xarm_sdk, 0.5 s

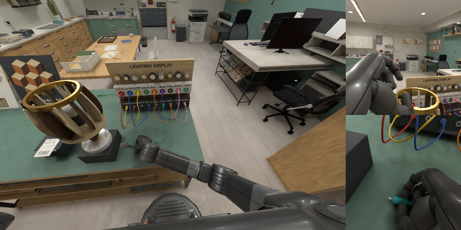R 398 170 -3, 4 50 -87, 100 -8 0, 0, tips 18 35 106, 21 56 108, 6 44 66, -9 40 59, -21 40 53. L 286 416 473, 51 -71 -48, -78 -13 -62, 15, tips 17 -26 106, 17 -68 108, 6 -43 74, -10 -41 65, -21 -39 59. Base. Head -6 47. Camera 70 -4 605, 68 -7 -73, -10 -100 0
right.set_servo_cartesian([398.0, 170.0, -3.4, -179.9, -30.1, 85.2])
right.set_gripper_position(4)
right.move_thumb(17.5, 34.6, 106.1)
right.move_index(20.6, 56.4, 107.8)
right.move_middle(6.5, 43.7, 66.4)
right.move_ring(-9.4, 40.4, 58.6)
right.move_little(-21.1, 39.9, 53.5)
left.set_servo_cartesian([285.8, 416.0, 473.4, -128.2, -38.4, -118.6])
left.set_gripper_position(133)
left.move_thumb(17.1, -25.6, 106.3)
left.move_index(17.2, -67.9, 107.7)
left.move_middle(6.3, -43.4, 73.8)
left.move_ring(-9.7, -40.7, 65.4)
left.move_little(-21.4, -39.0, 59.4)
base.move(0.0, 0.0, 0.0)
head.move(-5.6, 47.0)

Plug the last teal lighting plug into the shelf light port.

right.set_servo_cartesian([398.0, 169.9, 8.9, -179.3, -30.0, 82.9])
right.set_gripper_position(0)
right.move_thumb(18.7, 46.8, 99.9)
right.move_index(20.9, 44.3, 100.5)
right.move_middle(6.5, 44.7, 62.8)
right.move_ring(-10.4, 42.2, 56.3)
right.move_little(-21.1, 40.9, 51.4)
left.set_servo_cartesian([285.9, 416.0, 473.3, -128.3, -38.4, -118.6])
left.move_thumb(17.5, -25.5, 106.7)
left.move_index(17.1, -68.6, 107.8)
left.move_middle(6.3, -43.7, 73.6)
left.move_ring(-9.7, -40.8, 65.6)
left.move_little(-21.0, -39.0, 58.6)
base.move(-0.1, -0.1, 0.0)
